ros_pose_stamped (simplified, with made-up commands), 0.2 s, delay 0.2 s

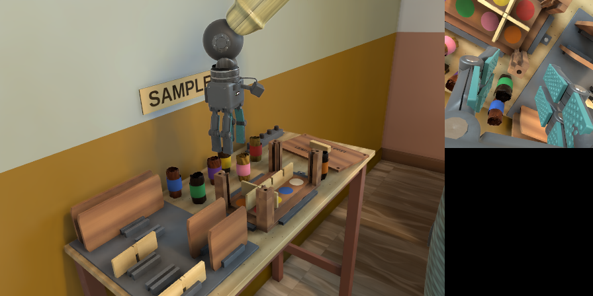R 648 -11 195, 0 0 -100, -26 97 0, 56. Camera 125 539 507, 65 -65 -40, -73 -68 -6
pose: {position: {x: 0.6475, y: -0.0112, z: 0.1951}, orientation: {x: -0.132, y: 0.991, z: -0.001, w: 0.002}}
gripper: {position: 0.0561}

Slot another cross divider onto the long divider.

pose: {position: {x: 0.6529, y: 0.0418, z: 0.1789}, orientation: {x: -0.277, y: 0.961, z: -0.002, w: 0.001}}
